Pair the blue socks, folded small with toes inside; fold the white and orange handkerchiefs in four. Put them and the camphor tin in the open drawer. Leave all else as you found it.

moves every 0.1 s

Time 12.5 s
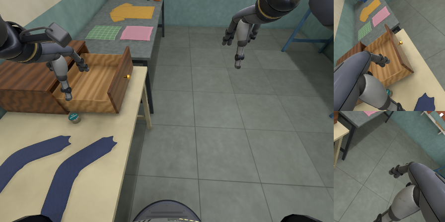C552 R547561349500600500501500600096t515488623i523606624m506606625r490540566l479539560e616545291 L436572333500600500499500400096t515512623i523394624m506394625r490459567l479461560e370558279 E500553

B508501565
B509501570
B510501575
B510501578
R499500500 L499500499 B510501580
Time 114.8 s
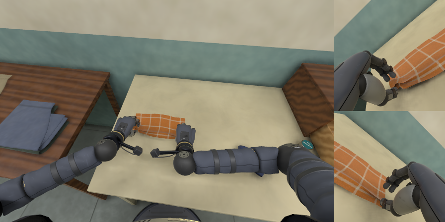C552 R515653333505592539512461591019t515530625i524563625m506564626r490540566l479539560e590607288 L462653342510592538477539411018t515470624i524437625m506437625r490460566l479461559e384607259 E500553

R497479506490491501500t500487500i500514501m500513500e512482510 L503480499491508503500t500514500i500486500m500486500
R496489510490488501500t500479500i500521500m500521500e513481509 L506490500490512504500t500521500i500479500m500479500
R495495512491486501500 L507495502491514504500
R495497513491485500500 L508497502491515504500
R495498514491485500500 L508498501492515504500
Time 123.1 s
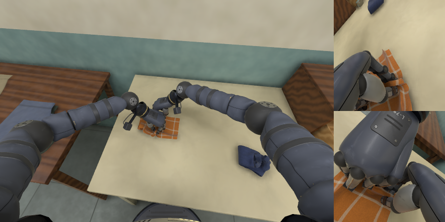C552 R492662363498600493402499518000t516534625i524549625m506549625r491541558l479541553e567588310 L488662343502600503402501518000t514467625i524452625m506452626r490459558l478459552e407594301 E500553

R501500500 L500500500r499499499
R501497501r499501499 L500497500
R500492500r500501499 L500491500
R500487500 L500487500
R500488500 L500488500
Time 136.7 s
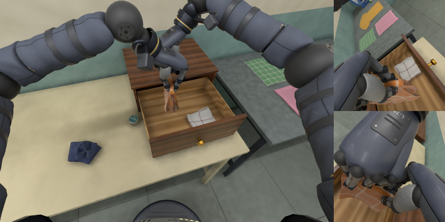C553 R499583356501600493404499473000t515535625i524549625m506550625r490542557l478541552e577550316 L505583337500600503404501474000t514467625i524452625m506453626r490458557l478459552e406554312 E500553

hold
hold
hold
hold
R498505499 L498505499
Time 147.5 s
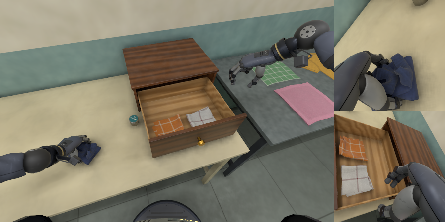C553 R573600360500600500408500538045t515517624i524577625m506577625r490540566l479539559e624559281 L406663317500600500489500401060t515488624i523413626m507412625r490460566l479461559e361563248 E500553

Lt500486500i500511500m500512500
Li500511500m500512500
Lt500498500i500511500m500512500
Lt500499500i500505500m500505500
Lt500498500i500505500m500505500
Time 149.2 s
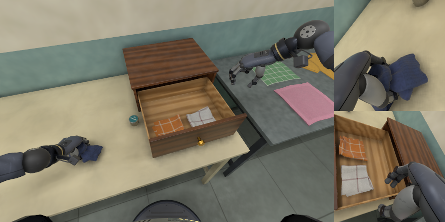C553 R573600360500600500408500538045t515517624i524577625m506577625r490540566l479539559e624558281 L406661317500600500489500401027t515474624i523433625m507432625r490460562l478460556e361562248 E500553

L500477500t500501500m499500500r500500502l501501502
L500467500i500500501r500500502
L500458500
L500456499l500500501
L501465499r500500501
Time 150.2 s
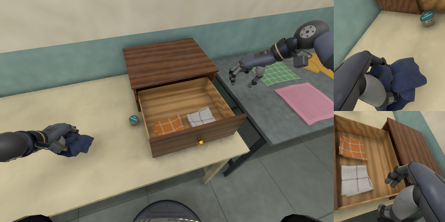C553 R573600360500600500408500538045t515517624i524577625m506577625r490540566l479539559e624558281 L406638317500600500489500401028t515475624i523433626m507431625r490460565l479461558e360550238 E500553

L500500499
hold
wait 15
Ll500500501
L501499500
L505495503
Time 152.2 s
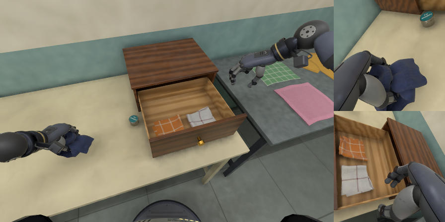C553 R573600360500600500408500538045t515517624i524577625m506577625r490540566l479539559e624559281 L407637317500600500489500401028t515475624i523433626m507431625r490460565l478461559e359550238 E500553

L511490506
L522482510499498500500
L531475515
L536470518499497501500
L537468519498497501500e504519537
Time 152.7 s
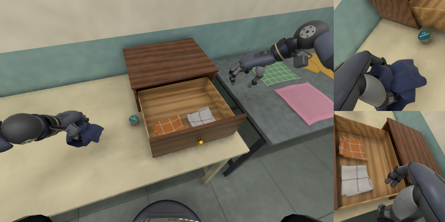C553 R573600360500600500408500538045t515517624i524577625m506577625r490540566l479539559e624559281 L421625324500600499493499400028t515475624i523433626m507431625r490460565l478461559e360556246 E500553

L538468519498497500500e508515544
L539469519499497500500
L540473519499497500500
L541477520499497500500
L544486521498497500500
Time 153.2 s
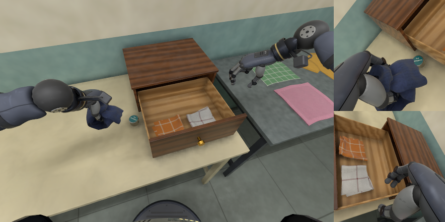C553 R573600360500600500408500538045t515517624i524577625m506577625r490540566l479539559e624559281 L443611334500600496499496400028t515475624i523433626m507431625r490460565l478461559e368564273 E500553

L546494523498496500500
L547498524499496500500
L548499524499496500500e542507548
L548500523499496500500
L548500523499496500500
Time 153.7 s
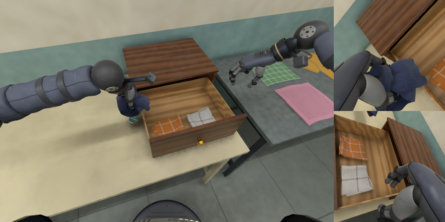C553 R573600360500600500408500538045t515517624i524577625m506577625r490540566l479539559e624559281 L469610347500600493507493400028t515475624i523433626m507431625r490460565l478461559e391570300 E500553

L548500523499497500500
L547499523499497500500
L547499523499496499500e550498525
L548500523499496499500e550496521
L548500523499496500500e552496517
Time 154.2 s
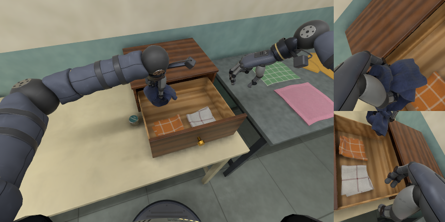C553 R573600360500600500408500538045t515517624i524577625m506577625r490540566l479539559e624559281 L496610359501599490513489401028t515475624i523433626m507431625r490460565l478461559e418570315 E500553

L547500523499496500500e553496513
L546502522499497499500e551496509
L542506521499497499500
L531517516
L519530510500498499500
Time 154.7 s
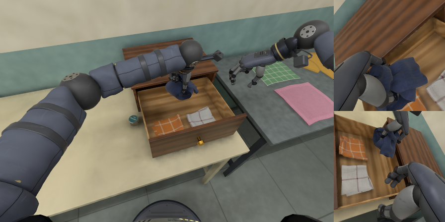C553 R573600360500600500408500538045t515517624i524577625m506577625r490540566l479539559e624558281 L517615369502599487519487403028t515475624i523433626m507431625r490460565l478461559e445569319 E500553

L508543505
L501550502
L499552502e503522493
L498551505e506519493
L497547510501500500500
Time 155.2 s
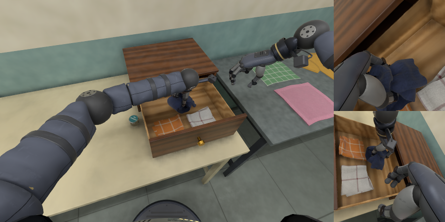C553 R573600360500600500408500538045t515517624i524577625m506577625r490540566l479539559e624559281 L518642372503599487520487403028t515475624i523433626m507431625r490460565l478461559e450581315 E500553

L496542512
L496533510
L497524506
L499514503
L500507501i500499499
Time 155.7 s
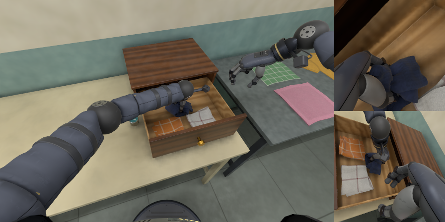C553 R573600360500600500408500538045t515517624i524577625m506577625r490540566l479539559e624559281 L517656375503599487519487403028t515475624i523433626m507431625r490460565l478461559e455587312 E500553

L500503500t500505501i501494500m500495501r500500501
L500502500t500514501i501484501m500486501
Lt500520500i500479500m500480500
Lt500516500m500481500
Lm499484499
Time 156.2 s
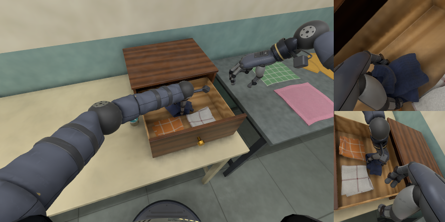C552 R573600360500600500408500538045t515517624i524577625m506577625r490540566l479539559e624559281 L517657376503599488519488403067t515495625i524411625m507413625r490460566l478461559e456588312 E500553

Li500497500m499489500
L499502500m499491500
hold
Lm500495501
R499500501 Lm501497501
Lm501498501
hold
Lm500499501
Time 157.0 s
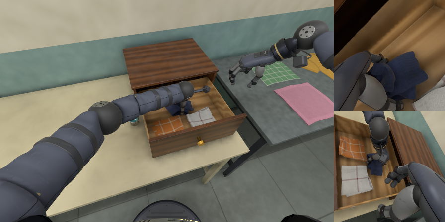C552 R573600360500600500408500538045t515517624i524577625m506577625r490540566l479539559e624559281 L517657376502599488519488403073t515497625i524409626m506407625r490460566l478461559e456588312 E500553

hold
Lm500499501
Lm500500501
hold
Lm501500501
Lm501501501
L499502499
L500501499m500501501
L500499499
L500495498m500502501
L501485495m500502500
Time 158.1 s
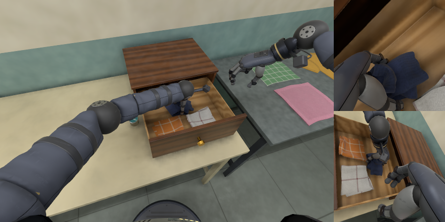C553 R573600360500600500408500538045t515517624i524577625m506577625r490540566l479539559e624559281 L517655375502599488519487403072t515497625i524409626m507409626r490460566l478461559e455587312 E500553

L502474491e489489507
L504465484m500500499
L506459478
L506455479
L505452484
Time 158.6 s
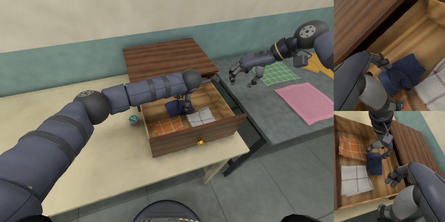C553 R573600360500600500408500538045t515517624i524577625m506577625r490540566l479539559e624559281 L520634366503599488520488403072t515497625i524409626m507410625r490460566l478461559e448581315 E500553

L500452491e494477508
L494453496
L481463497500500500500
L467476496501499501500i500501500m500502500
L455487494502498501500t500498500
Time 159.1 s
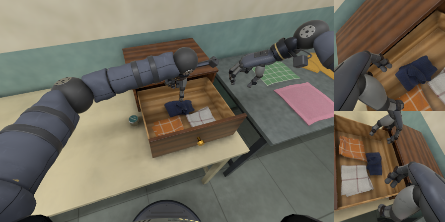C553 R573600360500600500408500538045t515517624i524577625m506577625r490540566l479539559e624559281 L510614363502599490521489403071t515497625i524410626m507410625r490460566l478461559e439572318 E500553

L449493493503498501500t500501500i500500499m500501500e451498494
L447496493503498501500t500498500i500501500m500501500e450497491
L447496493502498501500t500501500
L447496493502498501500t500498500i500502501m500502500
L447495494502499501500t500494500i500504500m500504499r500500498l500500498
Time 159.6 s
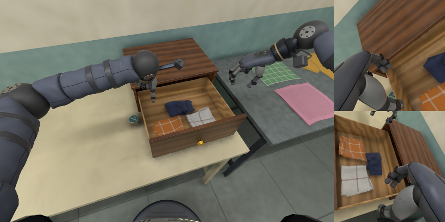C553 R573600360500600500408500538045t515517624i524577625m506577625r490540566l479539559e624559281 L481612360501600495524495403068t515495625i524412626m507412625r490460566l478461559e412572313 E500553

L446496493502499501500t500493500i500504500r500500497l501500497
L446497493502498501500t500501500i500499500m500498500r500500499l501500500e455493475
L452501494503498501500r500500502l500500502
L459508495l500500502
L472523496501499500500l500500501
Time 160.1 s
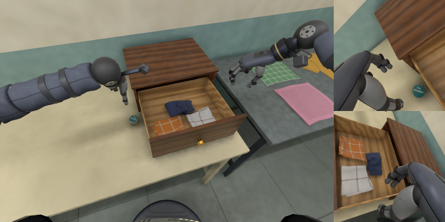C552 R573600360500600500408500538045t515517624i524577625m506577625r490540566l479539559e624559281 L455613358500600500527500404068t515495625i524412626m507412625r490460566l479461559e390570300 E500553

L486538499
L496548500
L501552501e505520496
L505552501e509518500
L507549502
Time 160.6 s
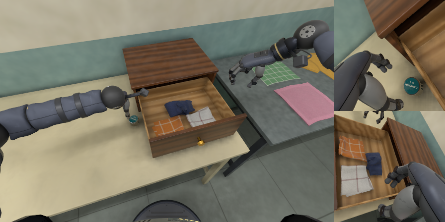C553 R573600360500600500408500538045t515517624i524577625m506577625r490540566l479539559e624558281 L454640358500600500527499404068t515495625i524412626m507411625r490460566l479461559e389580295 E500553

L506539502
L505526501
L503513500
hold
hold
hold
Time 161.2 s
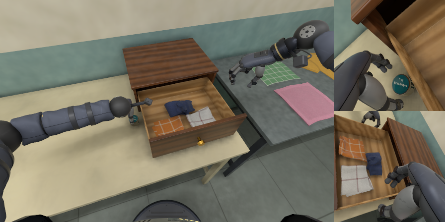C553 R573600360500600500408500538045t515517624i524577625m506577625r490540566l479539559e624559281 L456650358500600500527500404068t515495625i524412626m507411625r490460566l479461559e393586295 E500553

hold
hold
L499499500
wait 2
L501504500
L501508500
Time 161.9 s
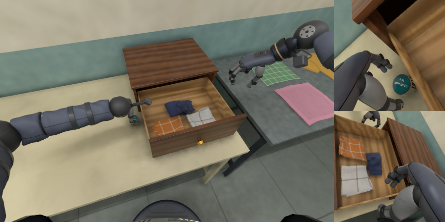C553 R573600360500600500408500538045t515517624i524577625m506577625r490540566l479539559e624559281 L456650358500600500527500404068t515495625i524412626m507411625r490460566l479461559e393586295 E500553

L502514499
L503519499
L504519500
L504516500
L502512501
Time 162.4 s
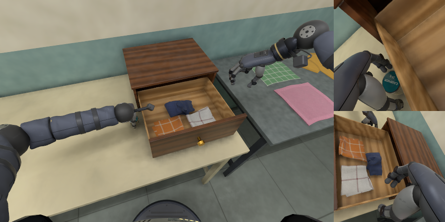C553 R573600360500600500408500538045t515517624i524577625m506577625r490540566l479539559e624559281 L458659358500600500527500404068t515495625i524412626m507411625r490460566l479461559e396590295 E500553

L501507501
hold
hold
Lt500497500i500502500m500504500
Lt500496500i500503500m500505500
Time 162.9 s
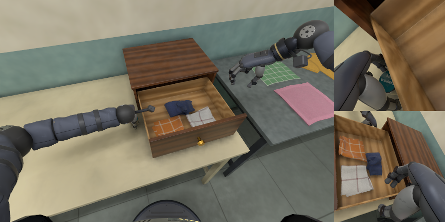C553 R573600360500600500408500538045t515517624i524577625m506577625r490540566l479539559e624559281 L458661358500600500527500404066t515494625i524412626m507413625r490460566l479461559e396591295 E500553

Li500503500m500505500
Lt500496500i500503500m500505500
Li500504500m500505500
Lt500497500m500505500
Lt500497500i500504500m500505500
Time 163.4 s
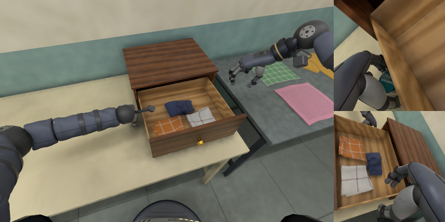C553 R573600360500600500408500538045t515517624i524577625m506577625r490540566l479539559e624559281 L458661358500600500527500404054t515489625i524418626m507421625r490460566l479461559e396591295 E500553

Lt500496500i500504500m500505500
Lt500496500i500505500m500505500
Lt500496500i500505500m500505500
Lt500496500i500505500m500505500
Lt499500500i500506500m499500500
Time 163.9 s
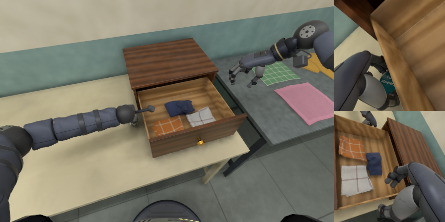C553 R573600360500600500408500538045t515517624i524577625m506577625r490540566l479539559e624559281 L458661358500600500527500404044t516485625i524425626m507427626r490460566l479461559e396591295 E500553

Li500506500m500499500
Li500503500
Lt501493499i500502499m500504499
Lt502486498i500504498m500507498r500500497l500500498
Lt502482497i499507498m500508498l501500497
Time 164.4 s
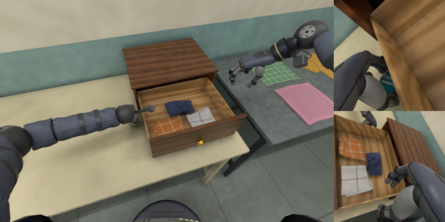C553 R573600360500600500408500538045t515517624i524577625m506577625r490540566l479539559e624559281 L458661358500600500527500404042t515484624i524427625m506427625r490460564l479461558e396591295 E500553

L499497499t501485498r500500497e499496502
L498491499t501485498i499508499m500508498r500500497l501499497e497493502
L497482499r500500497e494491501
L495474498r500500497l500500498e491488500
L493465498r500500497l500500498e488483500
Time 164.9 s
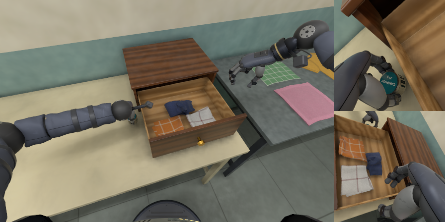C553 R573600360500600500408500538045t515517624i524577625m506577625r490540566l479539559e624559281 L456652357500600500527500404041t515484624i524427625m507428625r491460560l479460554e394587295 E500553

L492458498
L492454498
L493452497r499499498l500499498
L496451498
L497452499e495478504
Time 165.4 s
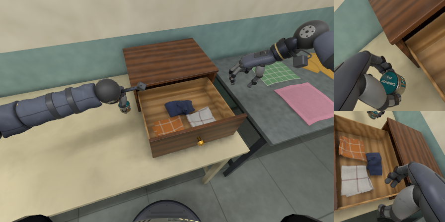C553 R573600360500600500408500538045t515517624i524577625m506577625r490540566l479539559e624559281 L453626357501600500527500404041t515484624i524427625m507428625r490459557l479459551e387577295 E500553

L499454500r500498499l500499499e496478505
L500459500e500482506
L500470500e500488504
L500481500e501492503
L500491500
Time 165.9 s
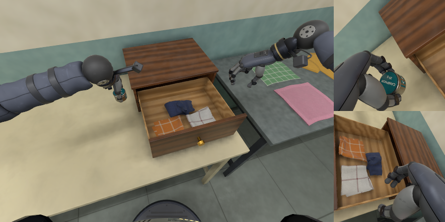C553 R573600360500600500408500538045t515517624i524577625m506577625r490540566l479539559e624559281 L453610357501600500527500404041t515484624i524427625m507428625r490457556l478458551e386569297 E500553

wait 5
R501499499
hold
L500500500
hold
hold
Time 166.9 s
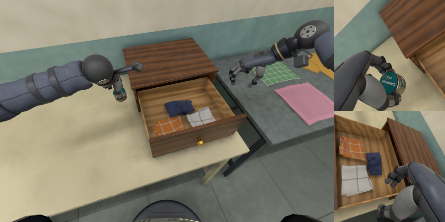C553 R573600360500600500408500538045t515517624i524577625m506577625r490540566l479539559e624558281 L453610357501600500527500404041t515484624i524427625m507428625r490457556l478458551e386569297 E500553

L507500501500501501500
L515500502500504501500
L528500504500507500500
L540500506500509500500
L548500507501511500500e529501522
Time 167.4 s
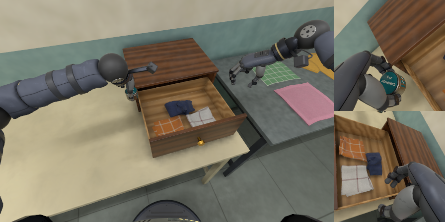C553 R573600360500600500408500538045t515517624i524577625m506577625r490540566l479539559e624558281 L467610359500600500516500401041t515484624i524427625m507428625r490457556l478458551e394570303 E500553

L550500508501512500500
L549502508500512500500
L545506506500511499500
L533517505500508499500
L521530503500505500500e514512503
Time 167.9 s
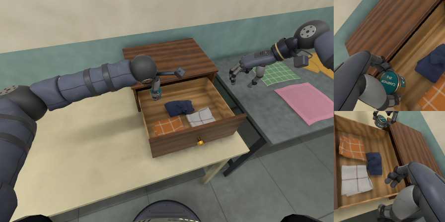C553 R573600360500600500408500538045t515517624i524577625m506577625r490540566l479539559e624558281 L489616362500600499497499400041t515484624i524427625m507428625r490457556l478458551e410572312 E500553

R499500500 L510541501e507517498
L502548501501501499500e503522494
L499551501e502524492
L498550503e504523492
L498547506e506521493
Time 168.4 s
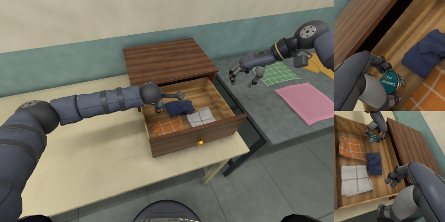C553 R573600360500600500408500538045t515517624i524577625m506577625r490540566l479539559e624559281 L491642363500600500495500400041t515484624i524427625m507428625r490457556l478458551e414583309 E500553

L497542508e507517495
L498532506
L499522503
L499513502
L499508500t502488499i499506499m499506499
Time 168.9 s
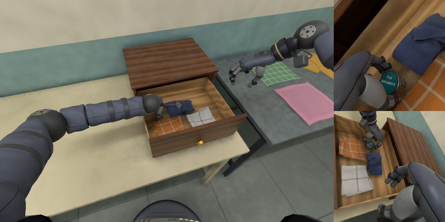C553 R573600360500600500408500538045t515517624i524577625m506577625r490540566l479539559e624558281 L490655366500600500495500400041t515484624i524427625m507428625r490457556l478458551e416590307 E500553

L500503500t501496500i500502500m500502500
L500501500t500501500i500499500m500499500
L500501500t500502500i500498500m501498500
Lt500503500i500497500m500496500
Lt500504500i500496500m500496500
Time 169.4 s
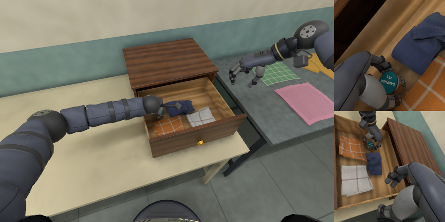C553 R573600360500600500408500538045t515517624i524577625m506577625r490540566l479539559e624558281 L490656366500600500495500400047t516487625i524425626m507425626r490457556l478458551e417591307 E500553

Lt500509500i500488500m500488500r500500503l500501504
Lt499505500i500490500r500501504l500501503
Lr500502507l501502506
Ll500501503
L500499499r500499503l500500503
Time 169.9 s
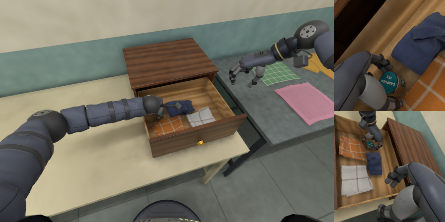C553 R573600360500600500408500538045t515517624i524577625m506577625r490540566l479539559e624558281 L490656366500600500495500400064t515493625i524414626m507414625r490459563l478460557e417591307 E500553

Lr500500502l500500502
Lr500500502
Lr500501502
Ll501500501
hold
L500499500
L500496500
L500493500
